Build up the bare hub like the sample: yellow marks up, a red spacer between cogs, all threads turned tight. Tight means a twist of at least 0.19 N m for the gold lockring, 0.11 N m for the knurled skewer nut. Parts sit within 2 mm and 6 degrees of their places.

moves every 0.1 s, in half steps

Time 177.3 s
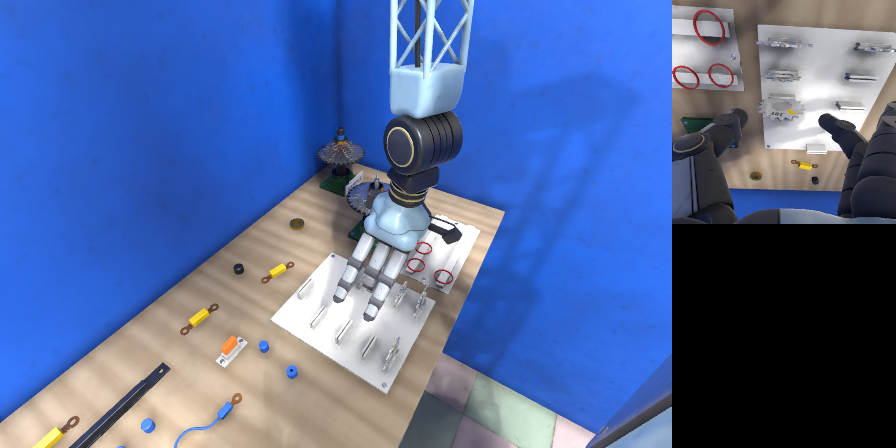C541 R524624365491599506444500417093t500440676i530623659m500557678r470624657e529440371

R496544505
R495546503
R498540501
R498528499
R499514502
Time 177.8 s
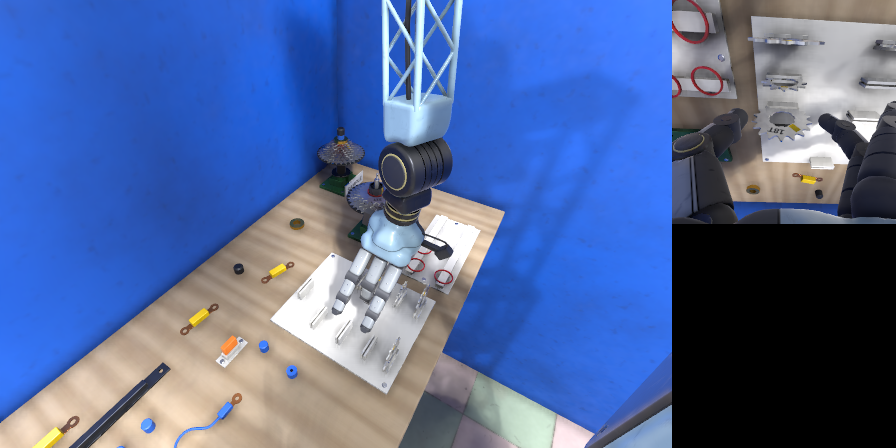C541 R523634366491599506444500417093t500440676i530623659m500557678r470624657e527451374

hold
hold
hold
R501498498t500503500i500502498m500497500
Rt500506500m500493500
Rt500509500m500490500
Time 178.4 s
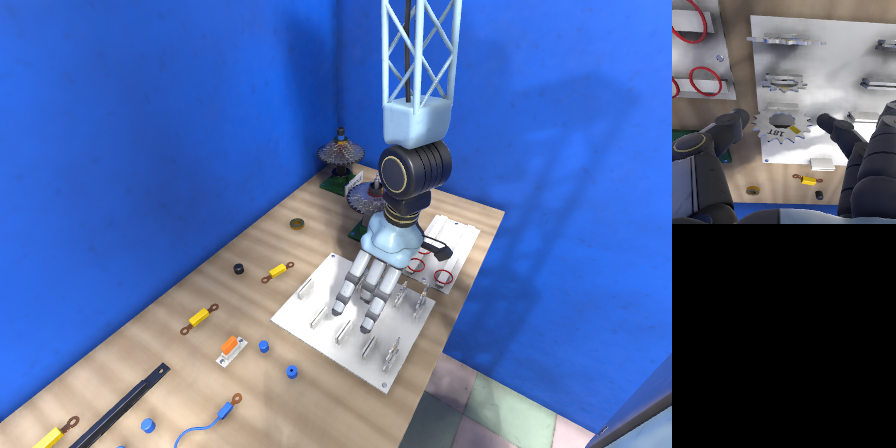C541 R523635366491599506444500417086t500444676i530622659m500553678r470624657e527451374

Rt500510498m500489494
Rt500509496m500492494
Rt500507494m500498500
Rt500501500i500502498m500494502r500499501
Rt500502502i500498501m500488502r500493506
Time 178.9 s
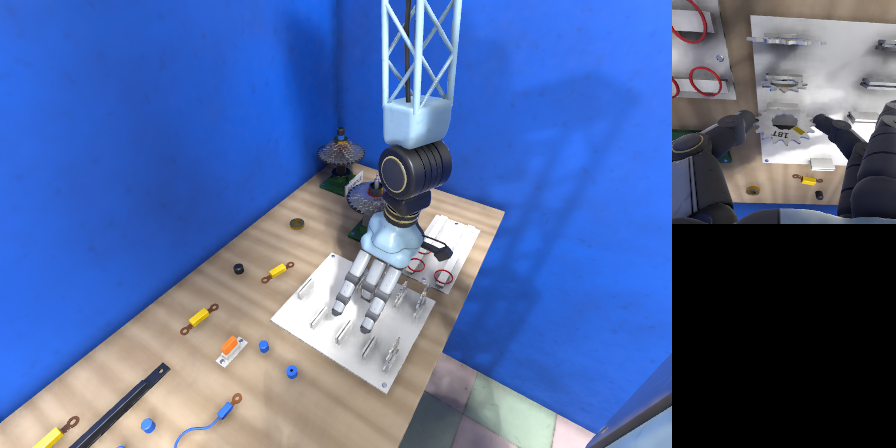C541 R523635366491599506444500417074t500450673i530622660m500547676r470624658e527451374

Rt500503503i500494505m500483499
Rt500507501i500492506m500487498r500492506
Rt500511500i500494505m500488494r500492506
Ri500496503r500492506
R500498500t500513499i500498501m500486494r500492505
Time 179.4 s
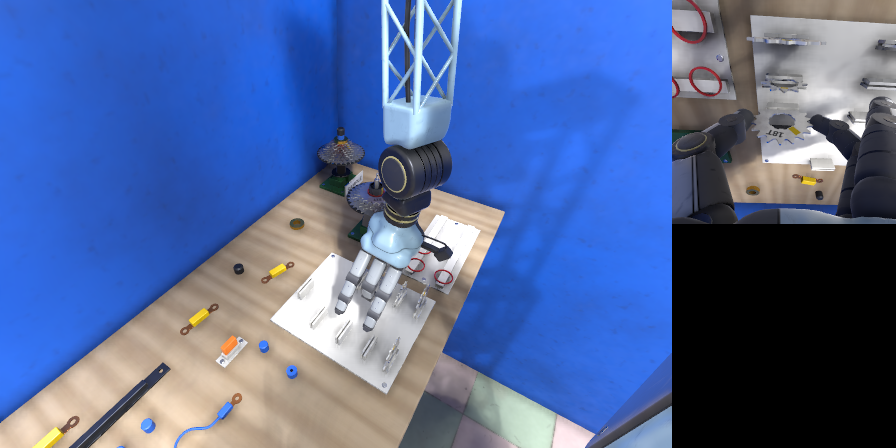C541 R523635366491599506444500417072t500449676i530610669m500544674r470612667e527451374

R500482500t500513499m500484496r500492505
R500464500t500513499m500483496r500492505
R500442500502510499500i500496502r500492505
R499432502509524498500i500494503r500492505e482434470
R499438504516542496500e453444455
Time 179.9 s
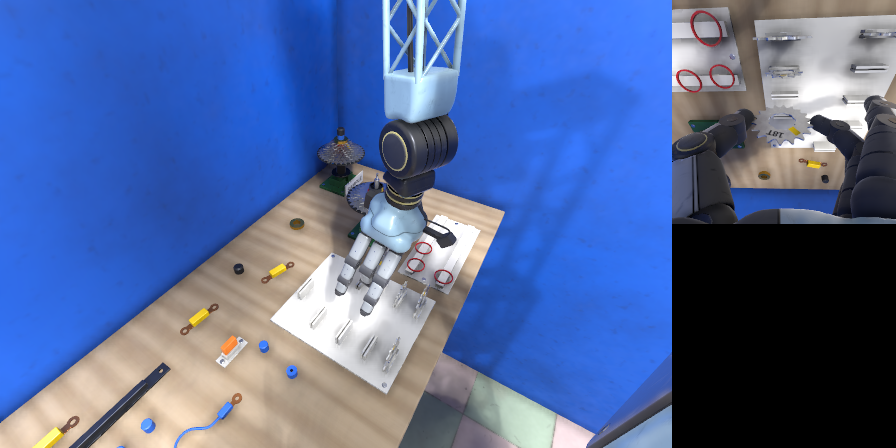C541 R523622367492599511435503424072t500449676i530604672m500544673r470600674e525440370

R498454506523554494500i500494503r500497501e427464445
R498468508526560495500i500494503e413482441
R497474510528560498500
R499476512529558500500i500495502r500497501
R500478513532558503500
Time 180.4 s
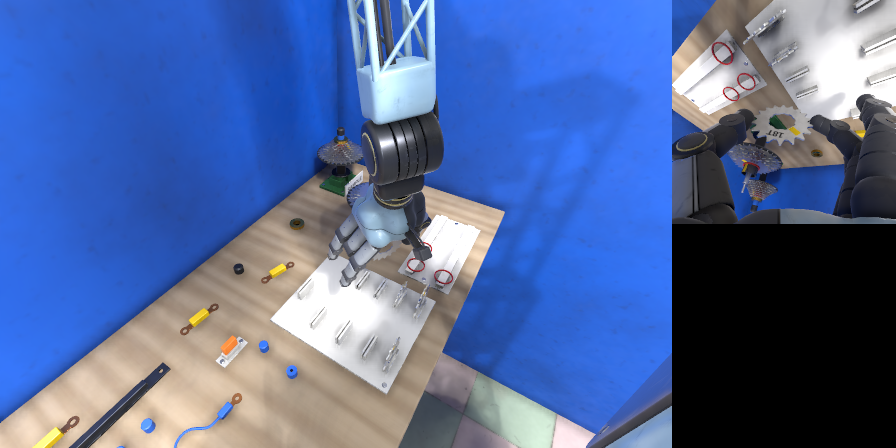C541 R523614370505594534406517469072t500449676i530596676m500544673r470596676e508435357

R498480514533558510500
R497484516533556514500e479516492
R501484519534554520500
R503486520533550524500
R503486520531548530500
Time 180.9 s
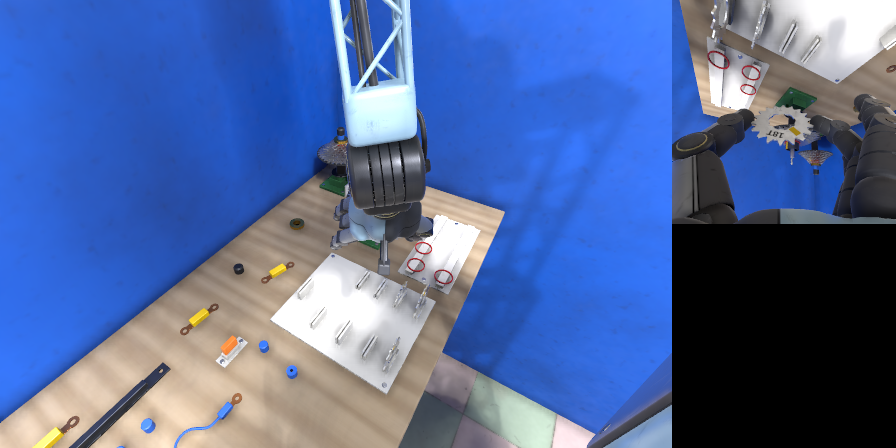C541 R523610375513583555402501521072t500449676i530595676m500544673r470595676e504438356

R500488521532546534500
R500490523530544538500
R502492521527542541500i500499500m500484497
R502492521524538547500
R502492521523536549500e564538550
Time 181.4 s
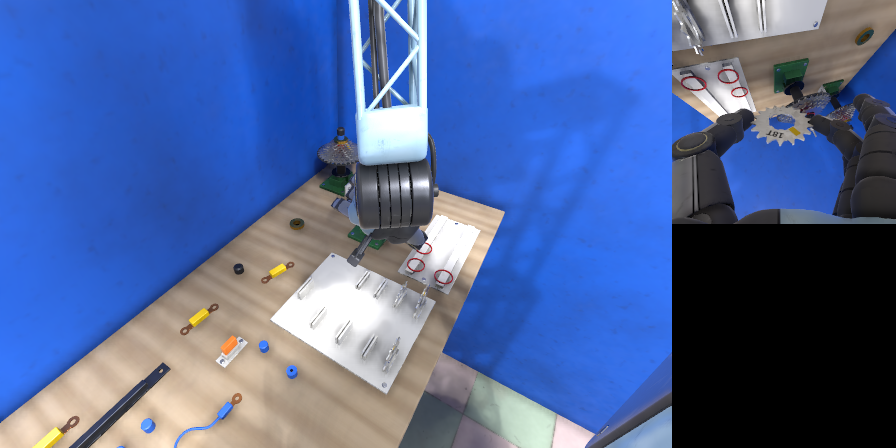C541 R523607381508572569424460551072t500449676i530594676m500544673r470595676e514446365

R501492523522534552500e569542549
R501492523522532554500e569542548
R501494523519530556500
R503494524517528557500
R503494524514526558500
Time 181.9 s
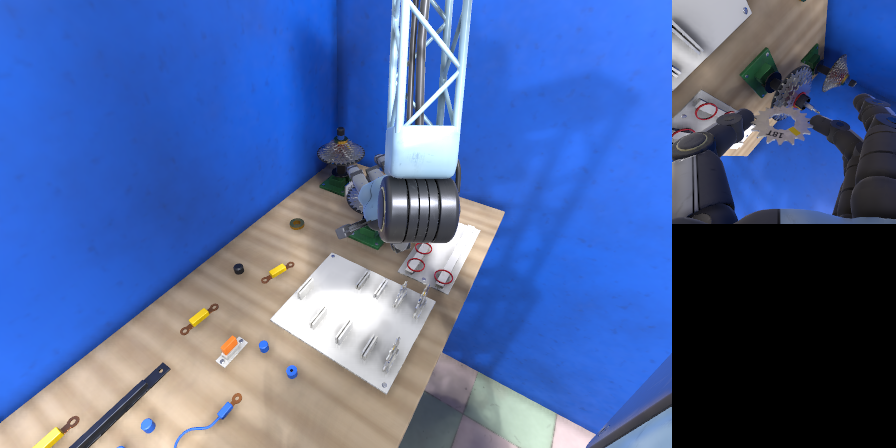C541 R523605387498561579470424558072t500449676i530594676m500544673r470595676e532456377

R504492522514526560500
R502492521514524560500
R502494521511522562500
R503494524511520562500e594550528
R503494524509520563500
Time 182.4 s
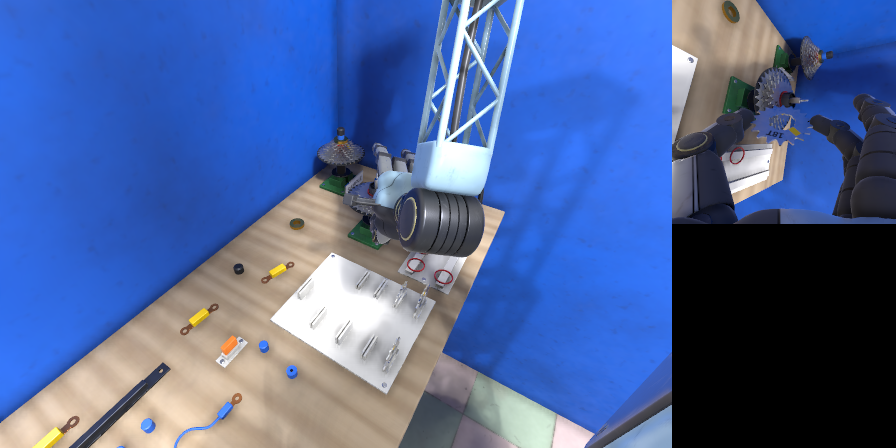C541 R524602393487548587527418550072t500449676i530594676m500544673r470595676e554467385

R503494524509518563500
R501492523509516563500
R502494521506516564500
R501494523506514564500
R503494524506512564500
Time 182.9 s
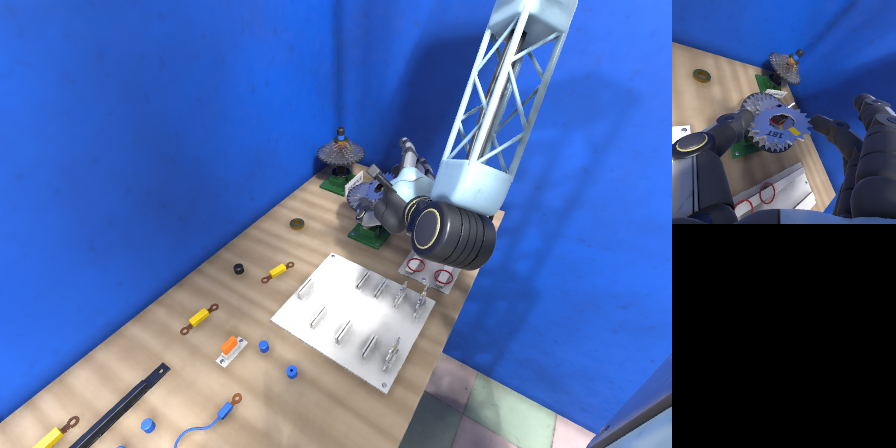C541 R524600400478533592575445538072t500449676i530594676m500544673r470595676e577481388

R503494524506512564500
R500494527506512566500
R501496534506510564500
R501504546506508558500
R501514554505504547500
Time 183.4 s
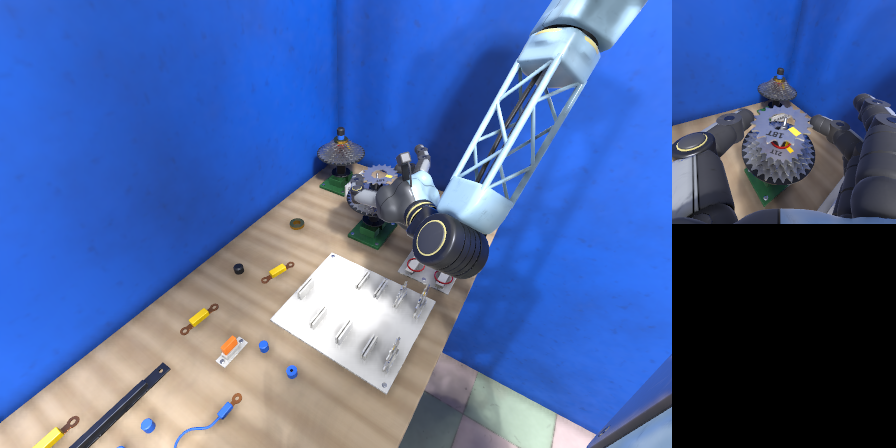C541 R524599409474515596596492527072t500449676i530594676m500544673r470595676e596495386

R501536546502502528500
R501554532501500511500
R498554514
R499540504
R501522498
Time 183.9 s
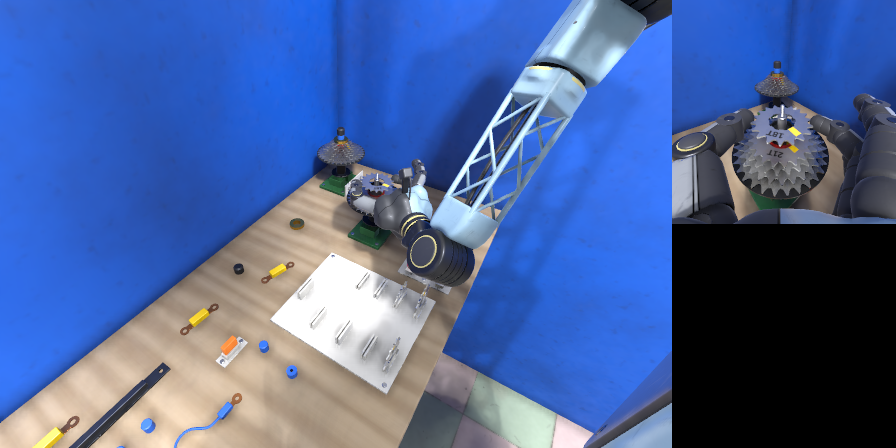C541 R525610415474511596596500526072t500449676i530594676m500544673r470595676e598506383

hold
hold
hold
R499502502500498500500
R499504502498492499500
R499506502499492498500
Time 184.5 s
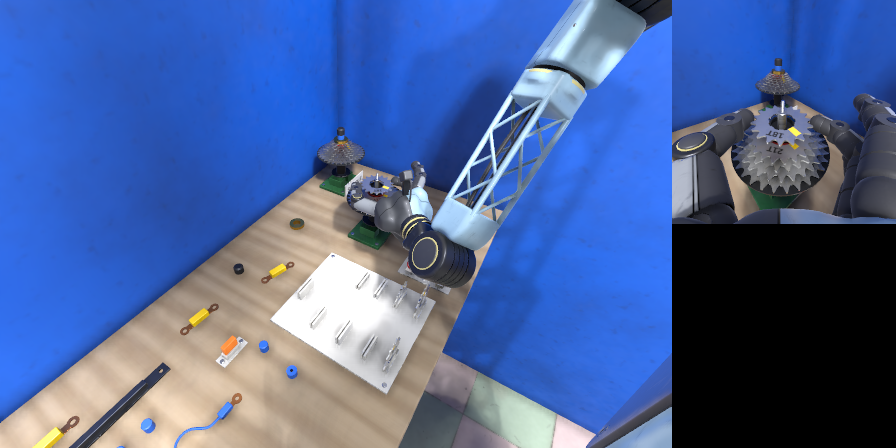C541 R524611415471512595596500529072t500449676i530594676m500544673r470595676e598506383

R499504502
R498504501500498500500
hold
hold
hold
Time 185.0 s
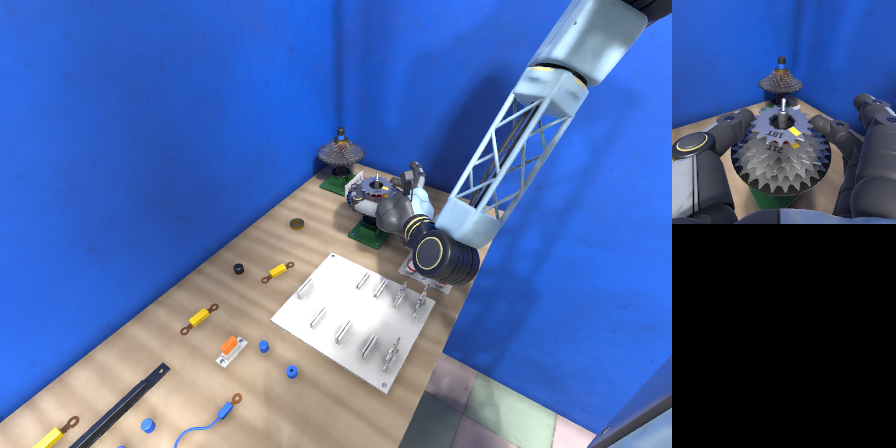C541 R524611415469512594595500531072t500449676i530594676m500544673r470595676e597505384

hold
hold
R500502500
hold
hold
hold
R498502499
hold
R500502500
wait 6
R498500501
R498498501
R500496500
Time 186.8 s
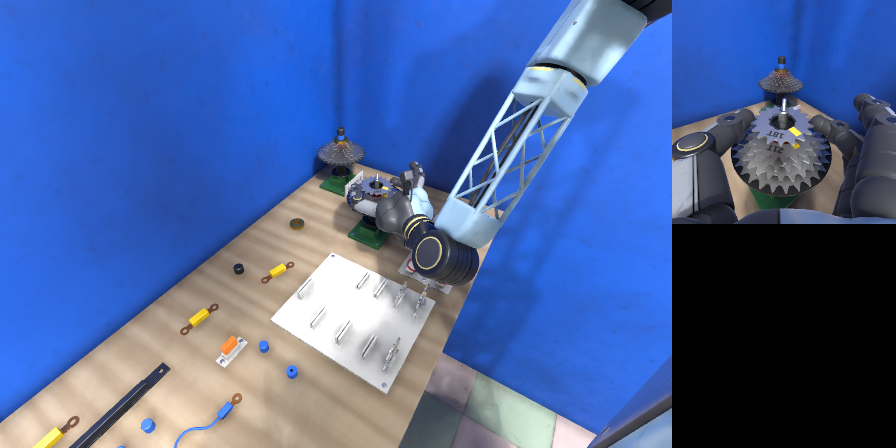C541 R524611415469512594595500531072t500449676i530594676m500545673r470595676e597505384

R500496500
hold
hold
R500498500
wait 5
R500502500501500502500
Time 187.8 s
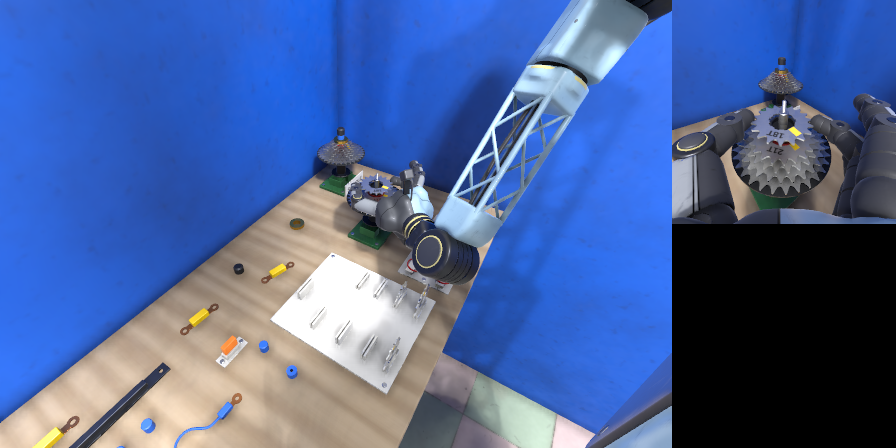C541 R524611415469512594595500531072t500449676i530594676m500544673r470595676e597505384

hold
R502504501
R500502500
hold
hold
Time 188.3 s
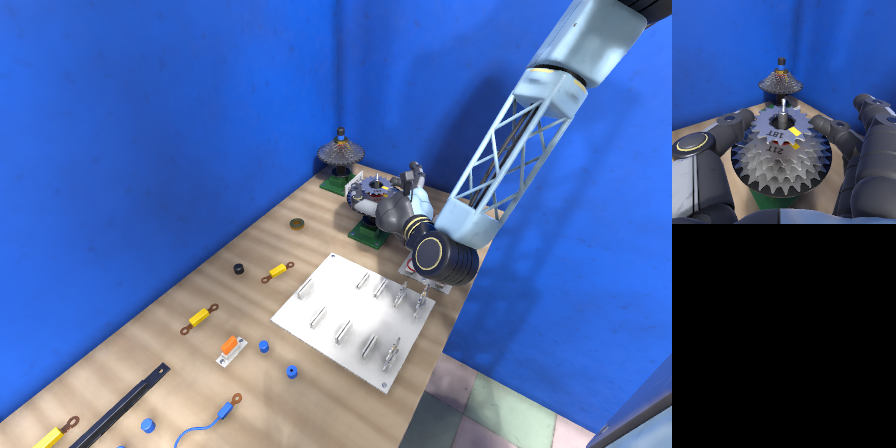C541 R524611415469511594595501531072t500449676i530594676m500544673r470595676e597506383

R501502498
R502502499
hold
R501500498
R499500498
